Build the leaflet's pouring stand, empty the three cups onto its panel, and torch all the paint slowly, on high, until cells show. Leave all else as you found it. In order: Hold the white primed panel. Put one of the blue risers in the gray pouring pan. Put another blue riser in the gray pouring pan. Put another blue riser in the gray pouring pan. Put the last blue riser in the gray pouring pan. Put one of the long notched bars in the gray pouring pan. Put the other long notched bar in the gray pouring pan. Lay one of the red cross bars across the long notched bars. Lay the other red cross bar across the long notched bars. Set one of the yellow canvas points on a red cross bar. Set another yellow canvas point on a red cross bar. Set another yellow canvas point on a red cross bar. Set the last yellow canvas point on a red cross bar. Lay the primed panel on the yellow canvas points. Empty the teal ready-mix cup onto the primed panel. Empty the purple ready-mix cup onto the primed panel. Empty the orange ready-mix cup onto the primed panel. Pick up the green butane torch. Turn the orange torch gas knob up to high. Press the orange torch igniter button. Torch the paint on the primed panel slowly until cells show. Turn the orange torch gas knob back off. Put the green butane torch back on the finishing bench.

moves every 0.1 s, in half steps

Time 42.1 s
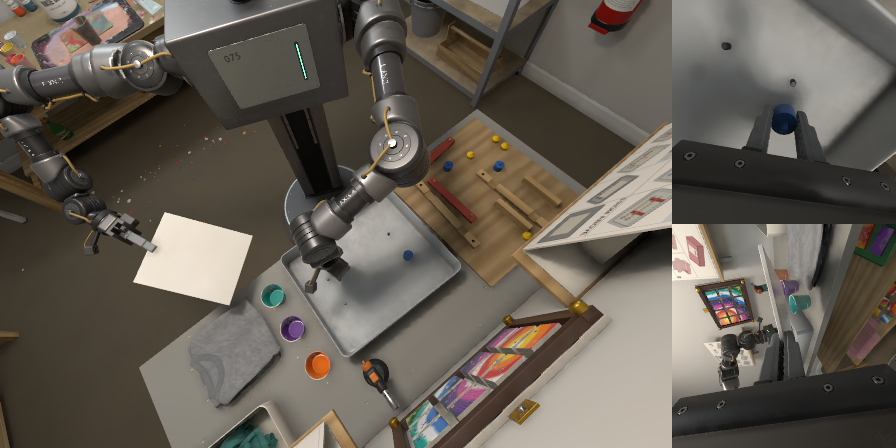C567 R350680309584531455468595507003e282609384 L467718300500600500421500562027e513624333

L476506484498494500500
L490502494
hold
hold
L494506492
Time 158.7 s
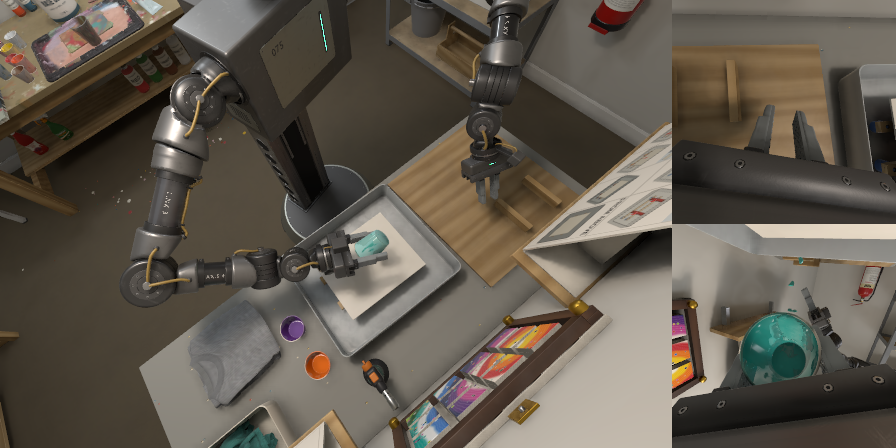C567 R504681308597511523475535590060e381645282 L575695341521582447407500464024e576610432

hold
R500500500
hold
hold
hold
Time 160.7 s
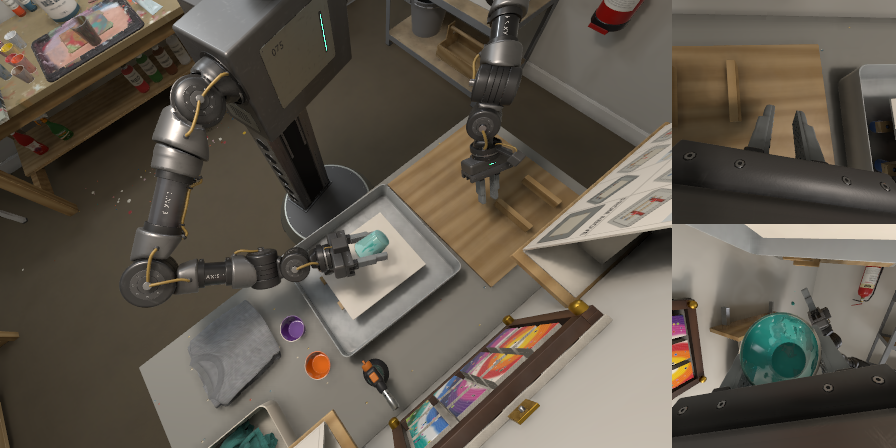C567 R504681308597511523475535590060e381645282 L575695341521582447407500464024e576610432

hold
hold
hold
hold
hold
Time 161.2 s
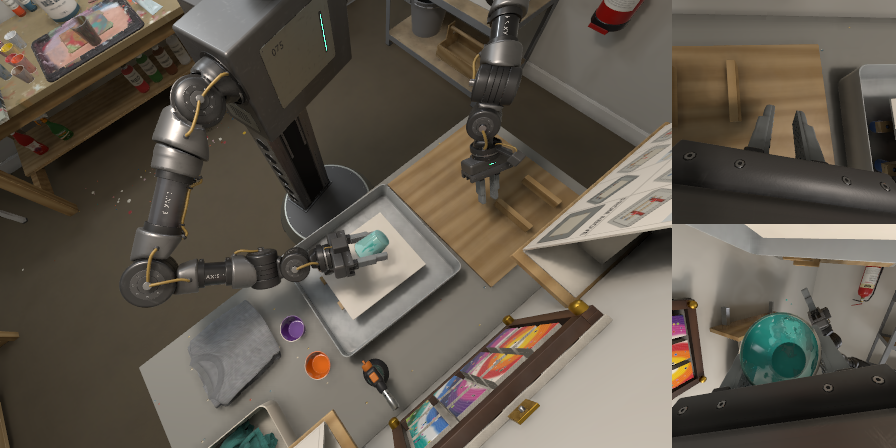C567 R504681308597511523475535590060e381645282 L575695341521582447407500464024e576610432

hold
hold
hold
hold
hold
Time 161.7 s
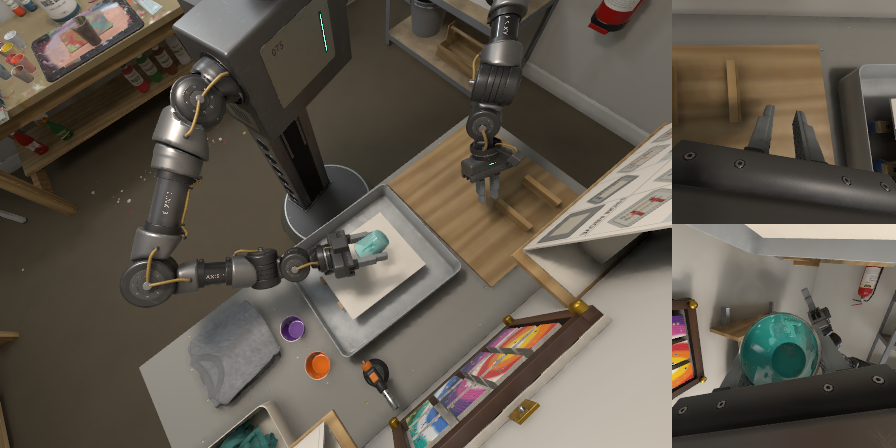C567 R504681308597511523475535590060e381645282 L575695341521582447407500464024e576610432

hold
hold
hold
hold
hold
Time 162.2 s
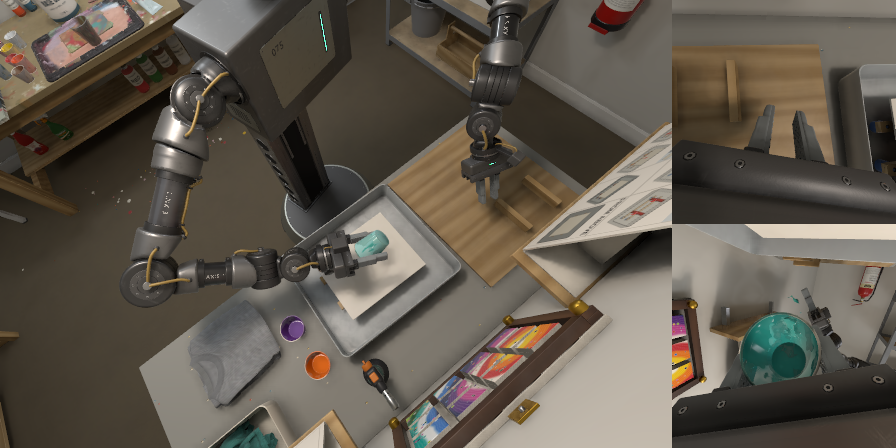C567 R504681308597511523475535590060e381645282 L575695341521582447407500464024e576610432

hold
hold
hold
hold
hold
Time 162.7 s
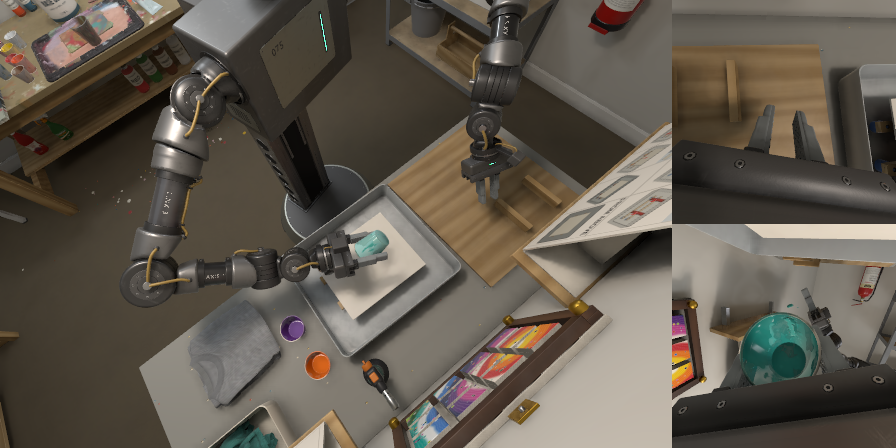C567 R504681308597511523475535590060e381645282 L575695341521582447407500464024e576610432

hold
R504514504490498510500
R508530508478494522500
R512546512466490534500
R512556514456488542500
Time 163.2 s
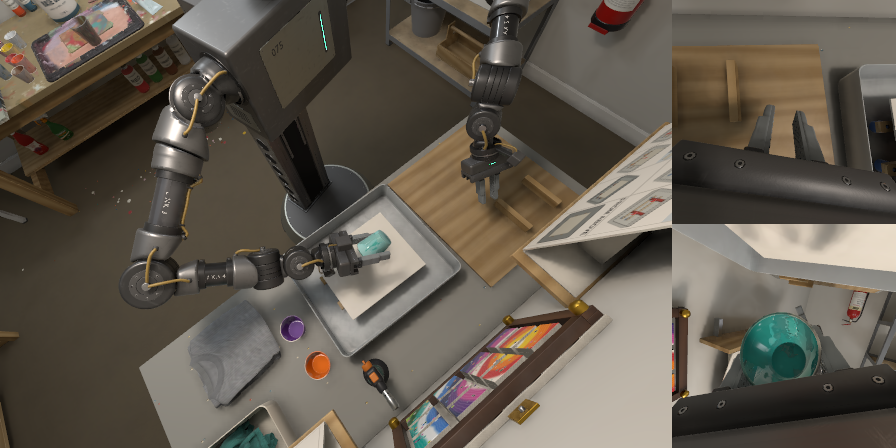C567 R505687309593527524466543584060e384643280 L575695341521582447407500464024e576610432

R508556514450482542500
R504548514448476538500e562474480
R500532514448468530500e560468480
R496518514448462522500
R492508516448456516500
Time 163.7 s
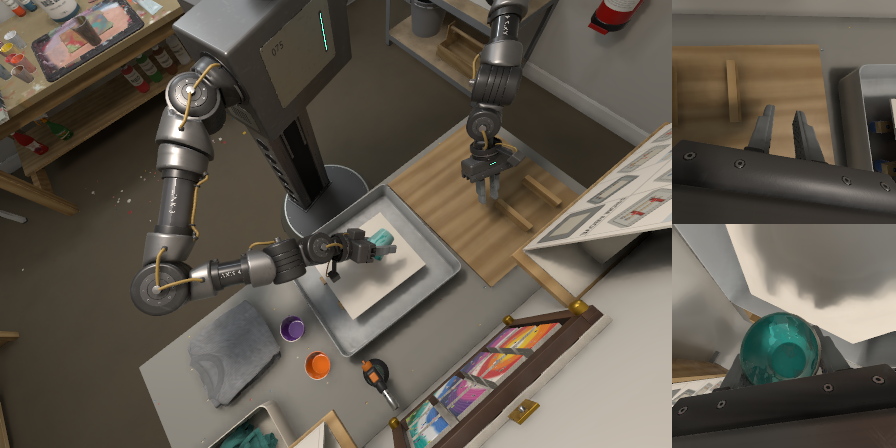C567 R506697313575563522435560547060e397637276 L575695341521582447407500464024e576610432

R490504516450452514500
R490502514452452510500
R492500512454450508500
R490500510456448502500
R488500510458446496500
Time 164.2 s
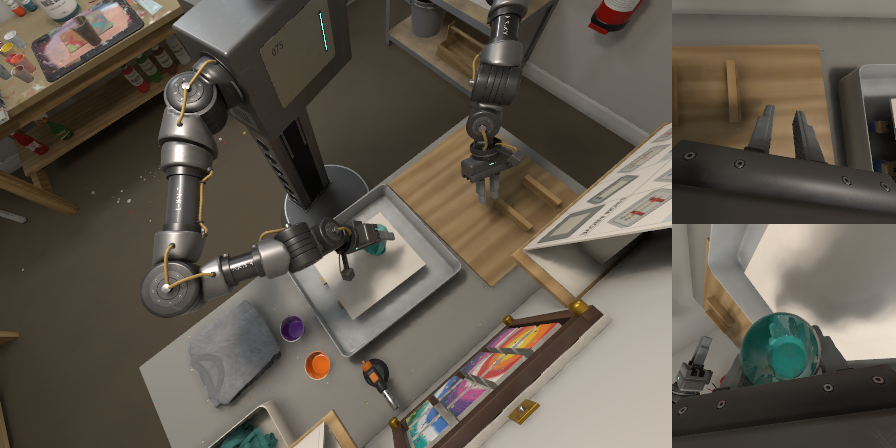C567 R504698316560577521424563486060e408631274 L575695341521582447407500464024e576610432

R484502508460446490500
R484502504464446486500e490492500
R484502502464444486500
R482502502464444486500
R468504496462446488500
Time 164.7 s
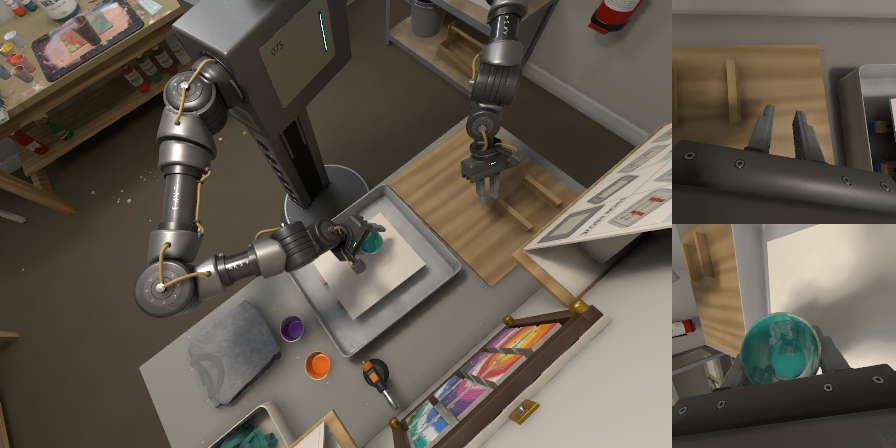C567 R499699317557578523452556432060e405629273 L575695341521582447407500464024e576610432

R454504486464454488500
R436504472470472490500
R424508462476488492500
R418508458480496494500
R416508458482500494500
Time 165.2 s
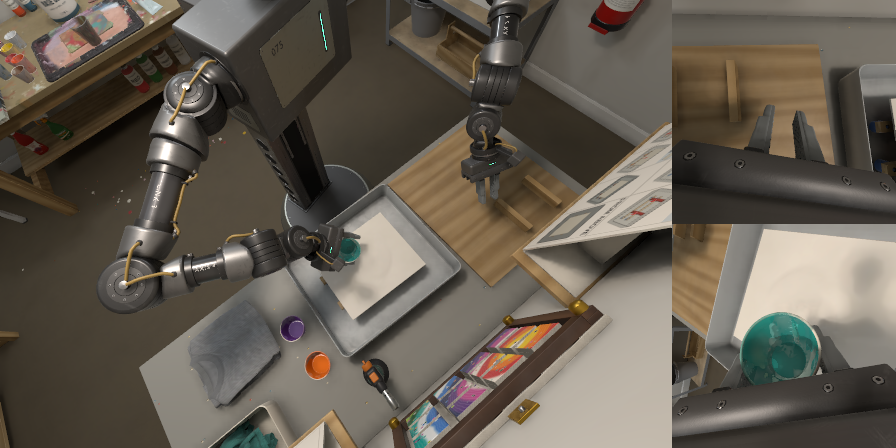C567 R485700311559579517473539412060e386627276 L575695341521582447407500464024e576610432

R420506456482500494500
R420506456482500496500
R420506458482500496500
R418506458480500494500
R420506458480500494500
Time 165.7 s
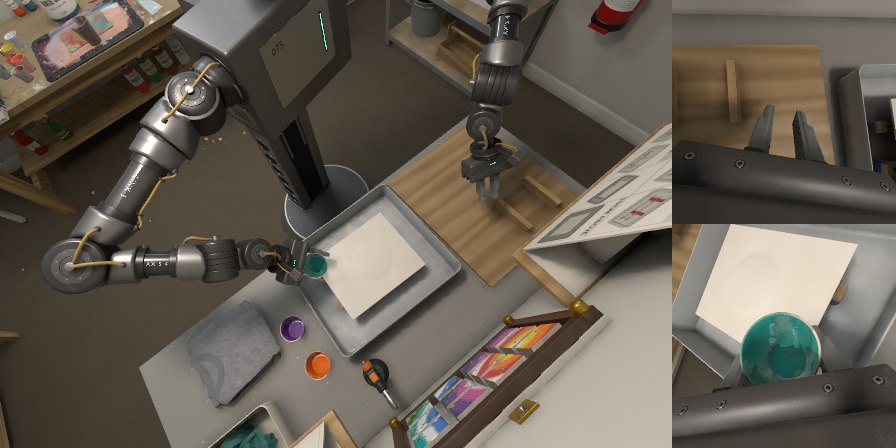C567 R461702298563578503475523406060e361622285 L575695341521582447407500464024e576610432

R420506458482500494500
R420506456482500494500
R420506456482500494500e440470548 Le500498500
R420506458480500494500e446470546
R422510460482500494500e454476542
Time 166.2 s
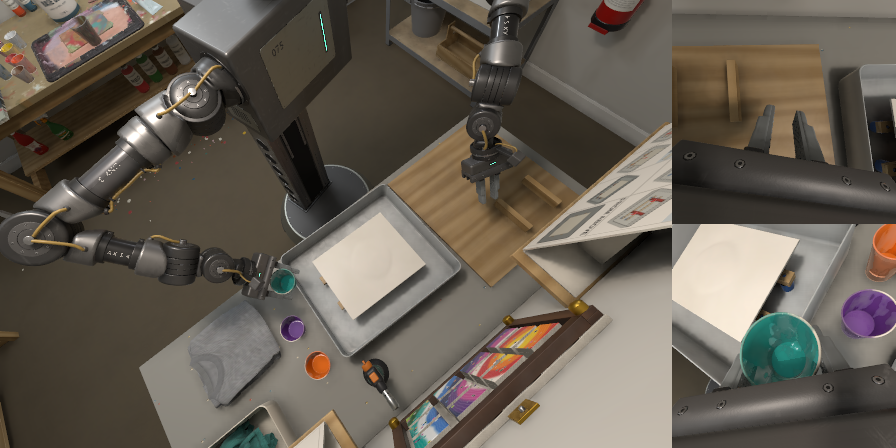C567 R440703287567574490476508403060e344613297 L575695341521582447407500464024e576610432

R430528464484500496500
R448550470488500498500
R470566484492500498500
R490572494
R500558500500500500500
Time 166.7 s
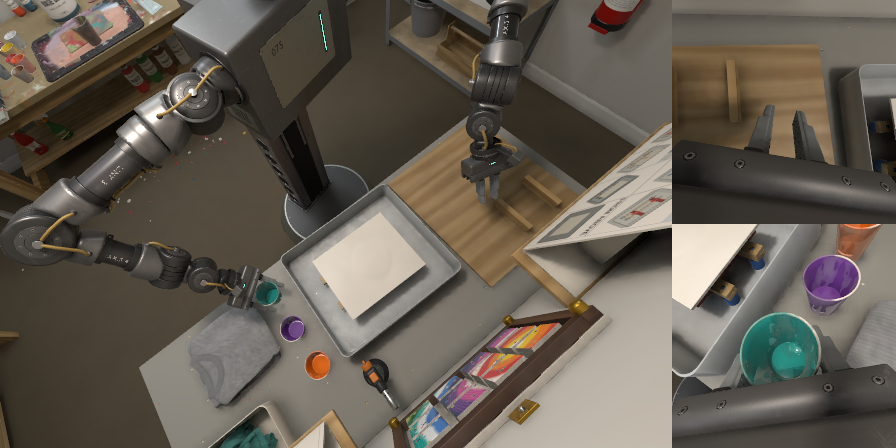C567 R429716281569570483476500403060e345615296 L575695341521582447407500464024e576609432

R500542500
R500528500
R500520502
hold
R500504500
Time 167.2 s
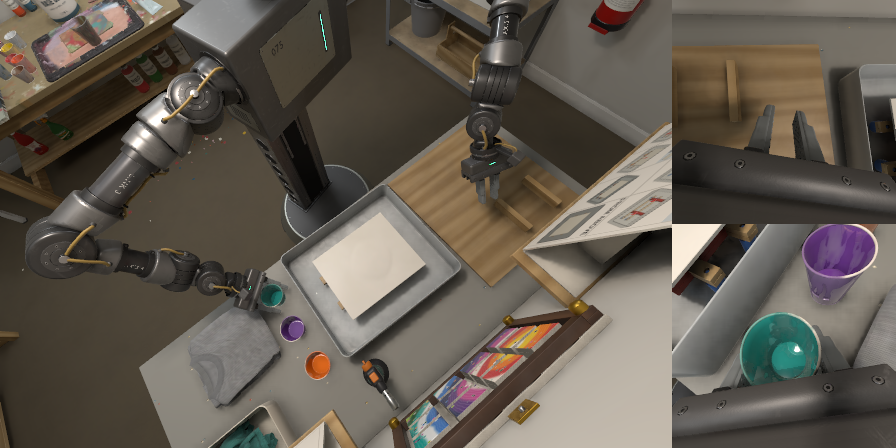C567 R429724281569571483476500403060e350620293 L575695341521582447407500464024e576609432

hold
hold
hold
hold
hold
